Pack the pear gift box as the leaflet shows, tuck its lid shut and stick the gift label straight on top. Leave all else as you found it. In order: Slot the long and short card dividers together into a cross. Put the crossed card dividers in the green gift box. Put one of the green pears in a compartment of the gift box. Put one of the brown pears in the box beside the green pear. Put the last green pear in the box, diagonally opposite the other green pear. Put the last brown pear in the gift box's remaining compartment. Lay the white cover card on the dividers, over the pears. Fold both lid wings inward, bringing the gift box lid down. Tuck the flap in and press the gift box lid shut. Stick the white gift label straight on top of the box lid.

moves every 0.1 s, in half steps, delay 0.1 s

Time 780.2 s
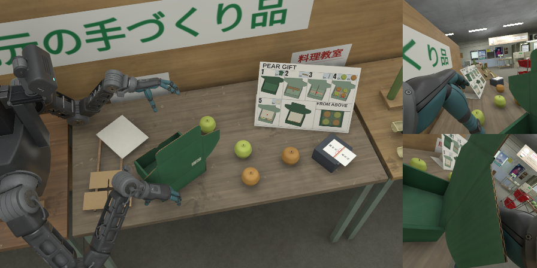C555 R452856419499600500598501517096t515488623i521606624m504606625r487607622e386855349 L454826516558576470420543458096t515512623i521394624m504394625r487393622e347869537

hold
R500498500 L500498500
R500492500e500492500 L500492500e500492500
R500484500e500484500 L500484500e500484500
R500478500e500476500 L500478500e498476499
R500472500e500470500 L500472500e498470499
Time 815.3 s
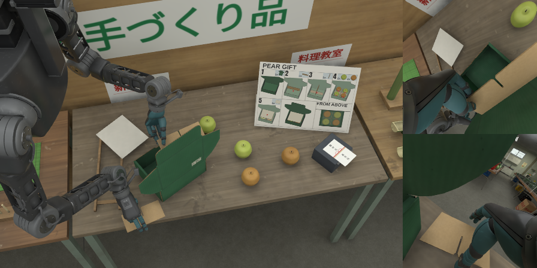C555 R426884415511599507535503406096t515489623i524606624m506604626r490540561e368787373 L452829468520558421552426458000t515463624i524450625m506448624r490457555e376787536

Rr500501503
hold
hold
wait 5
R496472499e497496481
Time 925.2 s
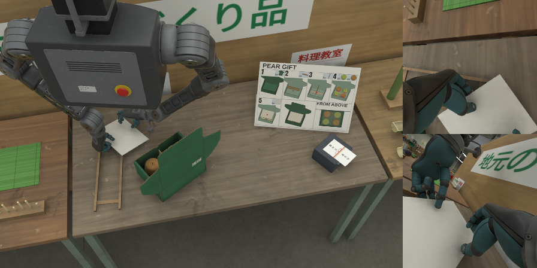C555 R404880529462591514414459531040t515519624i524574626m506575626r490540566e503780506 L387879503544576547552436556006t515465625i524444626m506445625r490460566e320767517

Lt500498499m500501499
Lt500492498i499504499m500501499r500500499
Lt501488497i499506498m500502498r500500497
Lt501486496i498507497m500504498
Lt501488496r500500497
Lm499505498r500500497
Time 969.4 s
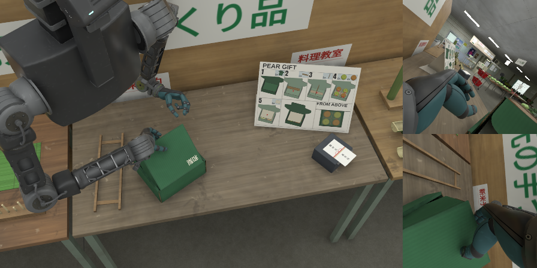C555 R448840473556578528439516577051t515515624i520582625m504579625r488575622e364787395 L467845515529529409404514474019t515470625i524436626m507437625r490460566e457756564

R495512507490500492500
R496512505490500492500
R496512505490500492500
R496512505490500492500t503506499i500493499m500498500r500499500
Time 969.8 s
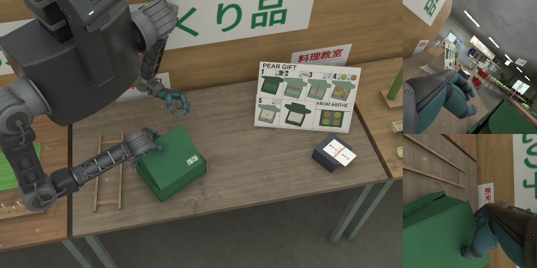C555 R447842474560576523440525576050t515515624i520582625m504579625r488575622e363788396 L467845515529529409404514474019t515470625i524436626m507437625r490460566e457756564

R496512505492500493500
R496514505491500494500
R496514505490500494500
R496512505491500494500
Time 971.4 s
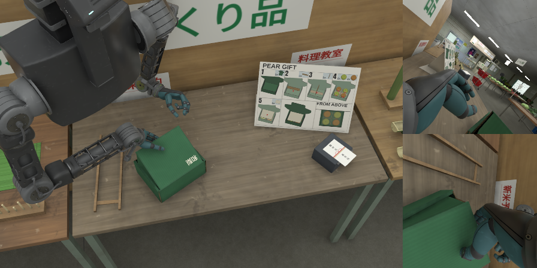C555 R444851477572569509446547569054t514512624i519584625m504580625r488577622e358788403 L467845515529529409404514474019t515470625i524436626m507437625r490460566e457756564

R499510504
R496510505
R497512503498500499500
R497510503
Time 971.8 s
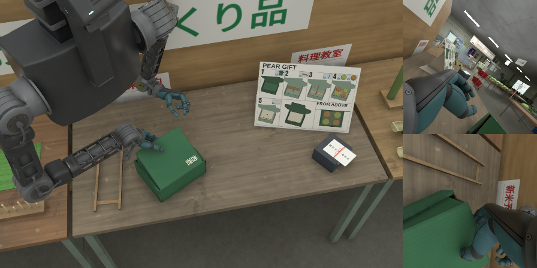C555 R444853478573568507446549568056t515511624i520584625m504580625r488577622e358788404 L467845515529529409404514474019t515470625i524436626m507437625r490460566e457756564

R499508504498500499500
Rt501502500i501498501
Rt501503500
hold
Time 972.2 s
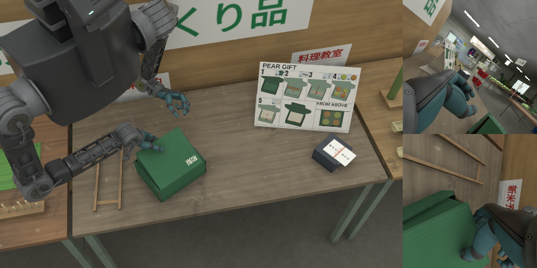C555 R443854479573568507446550568056t515510624i521583626m504580625r488577622e358788404 L467845515529529409404514474019t515470625i524436626m507437625r490460566e457756564

Rt502504500i500498500
hold
R498502499t501494500i500508499m500510500r500514500
R496502500t501493500i501510499
R494504504498500499500t501492500i501510499
R494502504t500496500i500502500
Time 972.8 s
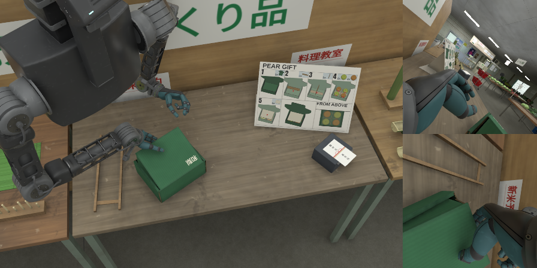C555 R443855479573568507447551568071t516504624i521592625m504589625r488590622e357788405 L467845515529529409404514474019t515470625i524436626m507437625r490460566e457756564

R494502504i500498501m500501501
R492502503t499500500
R491506505504500501500t499496500i500504500m500505500r500505500
R492508510509500506500m500505500
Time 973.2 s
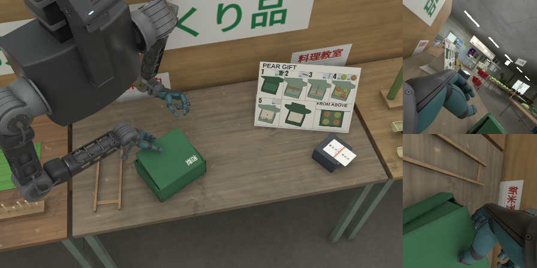C555 R441855480573568507446550568075t515501624i521592625m504591625r488592622e356788405 L467845515529529409404514474019t515470625i524436626m507437625r490460566e457756564

R491510512515500512500t500495500i500505500m500506500r500505500
R490510513521500517500m500503500
R489512513526498521500
R489514513528498522500t502503501
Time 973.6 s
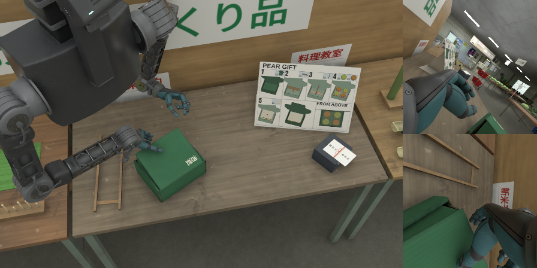C555 R439857483565574516442535574089t514492623i521597625m504597625r488597622e359788403 L467845515529529409404514474019t515470625i524436626m507437625r490460566e457756564

R491518512528500522500t502505502
R491520512528500522500t502506502
R494520509524500520500t502508502e517502500
R498518506521500517500
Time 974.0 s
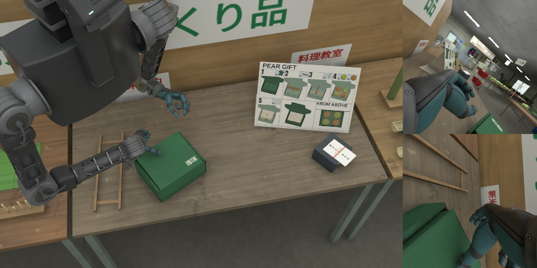C555 R437861485554578530439512578087t514494624i521597625m504597625r488597622e363788401 L467845515529529409404514474019t515470625i524436626m507437625r490460566e457756564

R499514504515500510500t502507501
hold
Rt503505501
hold
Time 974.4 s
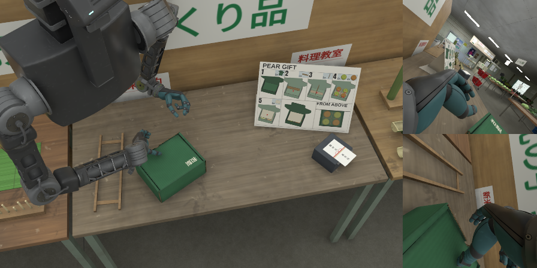C555 R437863485551578535438504579083t514498625i521597625m504597625r488597622e364789401 L467845515529529409404514474019t515470625i524436626m507437625r490460566e457756564

Rt503503500
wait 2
Rt503502500 Lt500501500i500498500m500501500
Lt499510502i499488503m499506496
Lt500524502i498473502m498518477
Rt504502501 Lt500535500i494466499m499518462
Lt501532497i495471496m500510460
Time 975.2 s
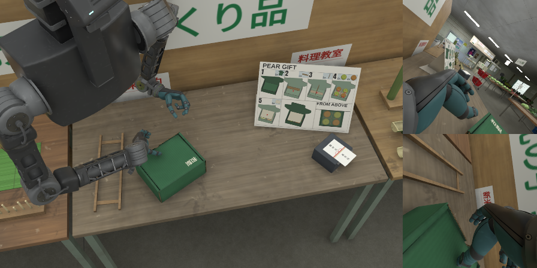C555 R437863485551579535438504579084t514498624i521597625m504597625r488597622e364789401 L467845515529529409404514474037t515486627i522417628m506451610r490460566e457756564

Li496484496m500501475
Rt504501501 Li496494498m501501490
R498502499501500503500 Lm501501495
hold
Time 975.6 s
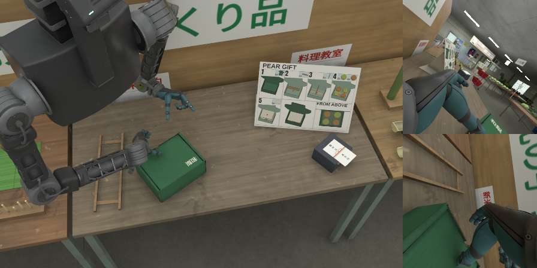C555 R437863486551579535438504579084t515498625i521597625m504597625r488597622e364789401 L467845515529529409404514474071t515511623i517395624m505456577r490460566e457756564

R500484500t504501500 L516500482505512504500t500484501i500511501
R500452500 L544498453510532513500i500517501
R501428496503504503500t500500499 L569492446519546518500t500486501i500515501
R501428487507514514500t498499499 L572484464529548520500t500488500i500513500
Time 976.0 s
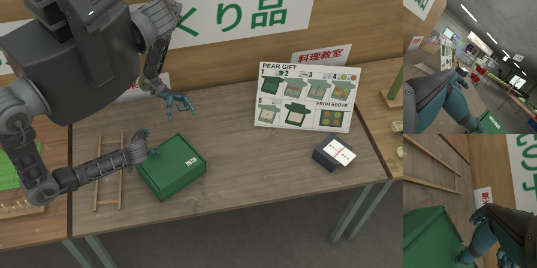C555 R436859486550579536438503579083t518498625i521597625m504597625r488597622e363788400 L471845511519533407402511484053t515500625i515406625m506457574r490460566e464753565

R495440479514526525500t497498500 L562476501538542517500t500487500i500513500e649408503
R491450473519534533500 L556466533544534515500t500488500i500512500e658398481
R492456467521540539500 L551458561547524512500t500489500i500512500e652396459
R492458467521542539500 L546450580548514508500t500491500i500510500e630392448
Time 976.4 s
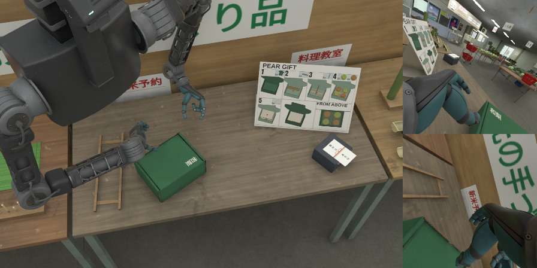C555 R435845481541584535456485588085t515496625i521597625m504597625r488597622e355787396 L484841512484558420401496516029t515484625i515424625m506457574r490460566e501730564

R490458466521542539500 L540446593549508507500t500492500i500505500
R490458466523542539500 L536442598549504507500t500497500i500503500
R492458465523542539500 L529454578539500505500i500502500
R492458465521542539500 L516476541t500495499i501508499m500500499r500500499
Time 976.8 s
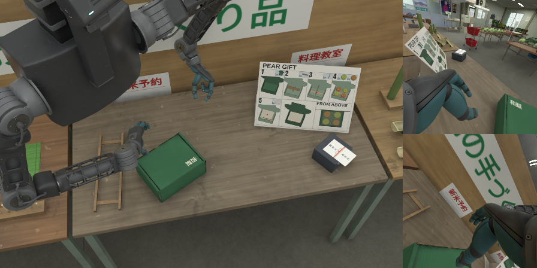C555 R432836474528588538491463592085t515496625i521597625m504597625r488597622e345784395 L492830532477581446403484518017t515476625i515431625m506457574r490460566e520711552

R491458464521540539500 L502496512504500500500t500499500i500501500m500499500r500500501
R488458465522540541500 Lr500500501
R491460464522542541500e450480506
R491460464521542539500 L501500498i499498500
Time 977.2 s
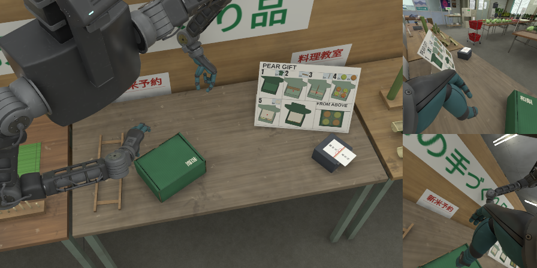C555 R430827467514588546530452582085t515496625i521597625m504597625r488597622e335780395 L493829535477583450403483516015t515474625i516433625m507456574r490460567e520710551

R490462466520540536500
R491464468518538535500
R492472476517530528500
R497482486510518517500
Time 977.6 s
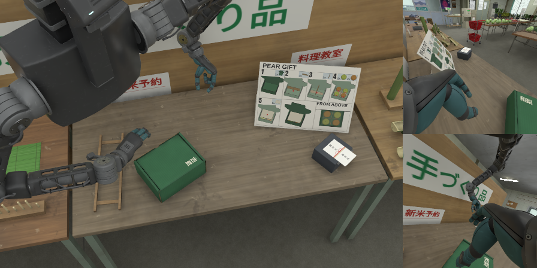C555 R428819460506583555563454563085t515496625i521597625m504597625r488597622e326775395 L493829535477583450403483517016t515475625i515432625m507456574r490460567e520710551

R498492493505508509500
hold
hold
hold
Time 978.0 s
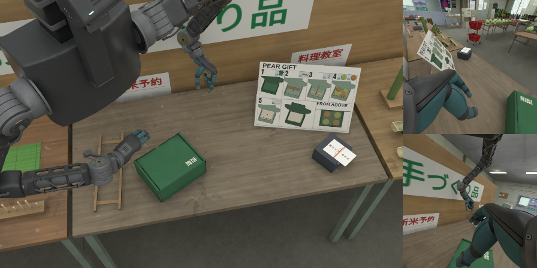C555 R428817459505582558569456557085t515496625i521597625m504597625r488597622e325775395 L493829535477583450403483517016t515475625i515432625m507456574r490460567e520710551

Rt500501500i500501500
Rt517511501i501508498m500504500r500501499
Rt546535495i502524491m500514499r499510498
Rt557562478i504535482m500533494r497526492
Rt537579459i504532479m500548480r496535486
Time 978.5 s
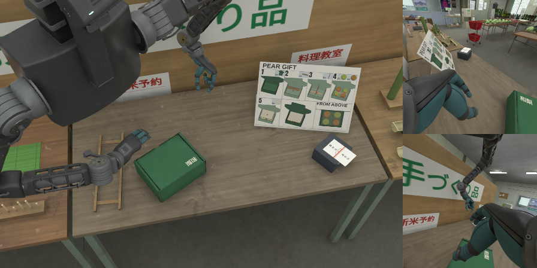C555 R428818459505582557569456557078t548517624i522613620m504607625r487603621e325775395 L493829535477583450403484517016t515475625i515432625m507456574r490460567e520710551

Rt498574455i503520484m500534484r496530484
Rt481547471m500517488r498518488
Rt484520488i501506494m500507493r499510491
Rt495502500i497493507m500497502
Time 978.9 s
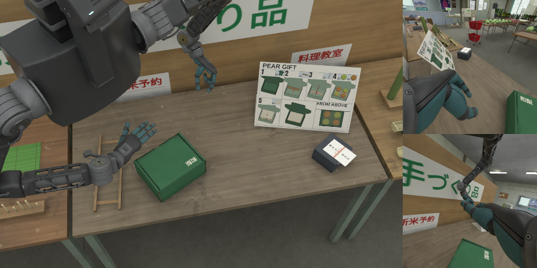C555 R428818459505582557569456557029t563599577i526640601m504648608r483639604e325775395 L493829535477583450403483517016t515475625i515432625m507456574r490460567e520710551

Rt495488508i491464524m499461519r500480512
Rt489474512i491430528m500412507r504427515
Rt478462507i496421515m502406469r507403480
Rt468456496i499447502m503439450r506427454
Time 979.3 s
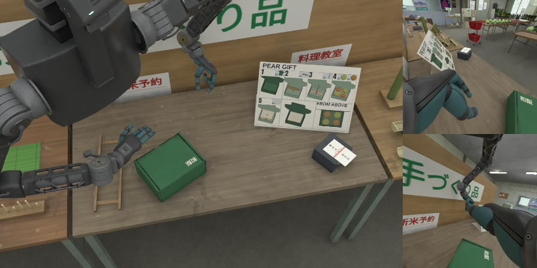C555 R428818459505582557569456557000t551584587i517590628m503582622r485591620e325775395 L493829535477583450403483517016t515475625i515432625m507456574r490460567e520710551

Rt475468493r504471454
Rt487483495i500493498
Rt493495497i500496499m500500496r500500492
Rt498498499i500496499
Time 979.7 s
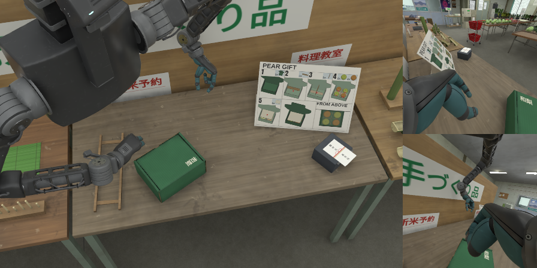C555 R428818459505582557569456557000t524546581i517551625m506543576r490540569e325775395 L493829535477583450403483517016t515475625i515432625m507456574r490460567e520710551

Rm500500499 B500501495
Rt499499499 B501502485
B503504473
Rt499500500 B504506461
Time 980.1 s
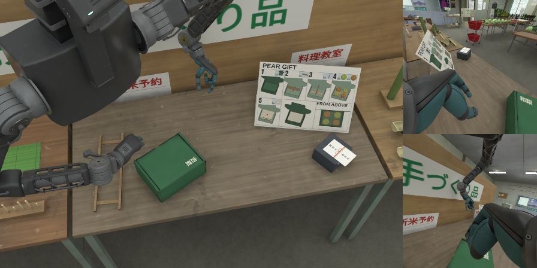C555 R428818459505582557570456556000t522544581i517548625m506544574r490540566e325775397 L494829534476583450403483518016t515475625i515432625m507456574r490460567e522710550

B505508451
B505510442
B506512435
B506513428
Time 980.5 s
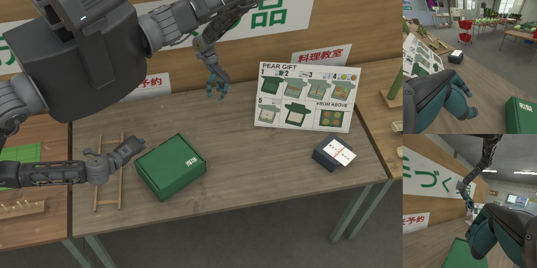C555 R431818456514582556578456544000t521544580i517548625m506544574r490540566e319775414 L508829520469583454407484533016t515475625i515432625m507456574r490460567e541710528

B506514422
B505515418
B504516417
B504517417
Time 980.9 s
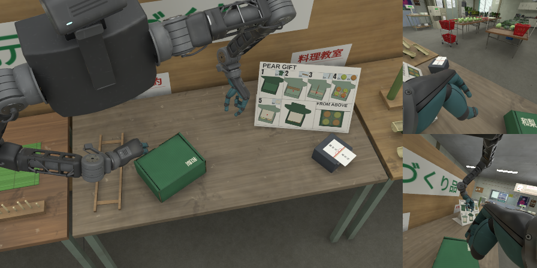C555 R435818453526582551586456526000t521544580i517548625m506544574r490540566e317775438 L525829498460583462417484553016t515475625i515432625m507456574r490460567e559710498

B503516418
B501516421
B500514425
B500513431
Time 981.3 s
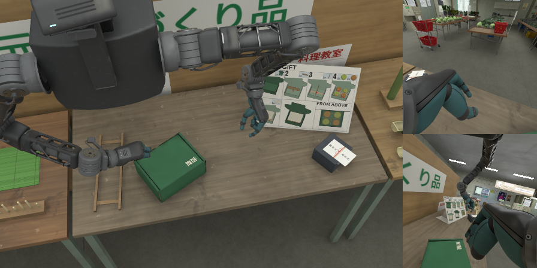C555 R439818451538582544590456505000t521544580i517548625m506544574r490540566e320775463 L537829474452583473431483571016t515475625i515432625m507456574r490460567e569710467

B499512439
B499510448
B499508458
B499506468
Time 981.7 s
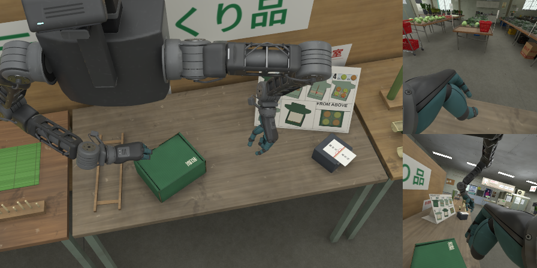C555 R441818449544582537589456490000t521544580i517548625m506544574r490540566e325775480 L541829456448583481444483581016t515475625i515432625m507456574r490460567e572710445

B499503479
B500500490
hold
hold
